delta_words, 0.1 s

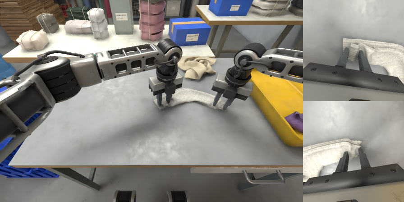R 275 401 334, 0 100 0, 88 0 -47, 29. L 50 398 350, 0 100 0, 92 0 39, 28. Base. Head 0 49. Camera 1157, 0 75 66, 100 0 0

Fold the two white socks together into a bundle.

R right 4 down 1 near 2 tipaway 0 open 7 L left 4 near 1 tipaway 0 open 8 B500500500 E500501
